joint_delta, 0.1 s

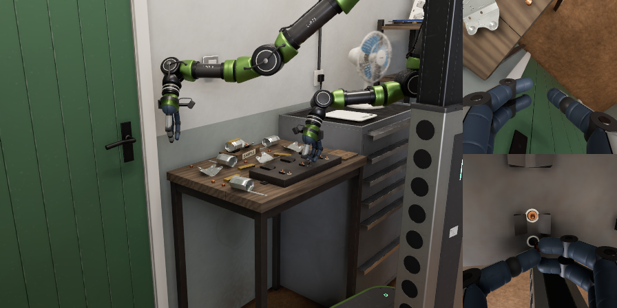R joints -59 8 79 26 -64 125, 297 196 46, 7 -9 -99, 28 -95 11, 0, tips 0 -8 129, 12 7 131, -12 4 130. L joints 41 42 48 -40 -96 -84, 494 680 183, 0 0 -100, -77 64 0, 17, tips 0 17 146, 12 -17 147, -12 -17 147. Torso joints 807. Base. Camera -891 1354 558, 80 -53 -28, -56 -83 -2

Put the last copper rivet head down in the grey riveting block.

R494505481502517497500t500501499i500497499m500500500 L500499501500499500501t500500500i500499500m500499500 B500500500
